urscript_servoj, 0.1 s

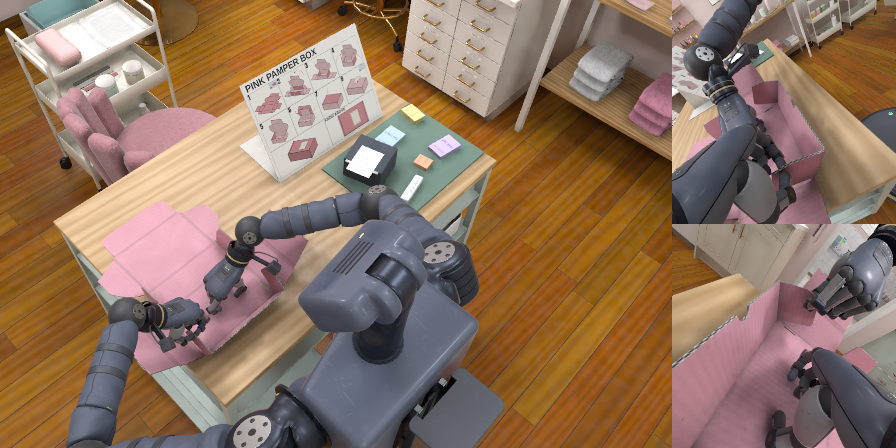R joints 59 27 -82 80 92 -51 -50, 508 -21 839, 1 2 -100, -1 100 1, 26, tips 17 19 106, 16 76 107, 6 43 74, -10 40 67, -21 39 60. L joints 60 42 -76 93 101 -63 -47, 464 106 904, -14 0 -99, -1 100 0, 0, tips 18 -37 106, 19 -51 107, 6 -45 63, -10 -43 56, -22 -42 51. Torso joints 752. Base. Camera -181 371 2233, 39 -44 -81, -72 -69 3
servoj([1.0230, 0.4781, -1.4230, 1.3977, 1.6019, -0.8848, -0.8695]) # right
rq_move(186) # right
set_thumb([0.017, 0.019, 0.106]) # right
set_index([0.016, 0.076, 0.107]) # right
set_middle([0.006, 0.043, 0.074]) # right
set_ring([-0.010, 0.040, 0.067]) # right
set_little([-0.021, 0.039, 0.060]) # right
servoj([1.0535, 0.7404, -1.3305, 1.6302, 1.7561, -1.0944, -0.8193]) # left
rq_move(255) # left
set_thumb([0.018, -0.037, 0.106]) # left
set_index([0.019, -0.051, 0.107]) # left
set_middle([0.006, -0.045, 0.063]) # left
set_ring([-0.010, -0.043, 0.056]) # left
set_little([-0.022, -0.042, 0.051]) # left
set_torso([0.752])
set_base([0.000, 0.000, 0.0000])

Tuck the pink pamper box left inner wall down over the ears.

servoj([1.0047, 0.4606, -1.4330, 1.3533, 1.6036, -0.8841, -0.8993]) # right
rq_move(188) # right
set_thumb([0.017, 0.020, 0.107]) # right
set_index([0.015, 0.077, 0.111]) # right
set_little([-0.021, 0.039, 0.059]) # right
servoj([1.0537, 0.6771, -1.3192, 1.4930, 1.7973, -1.1377, -0.8903]) # left
set_thumb([0.020, -0.051, 0.097]) # left
set_index([0.022, -0.039, 0.098]) # left
set_middle([0.006, -0.045, 0.064]) # left
set_ring([-0.010, -0.042, 0.056]) # left
set_torso([0.751])
set_base([0.000, 0.000, 0.0001])
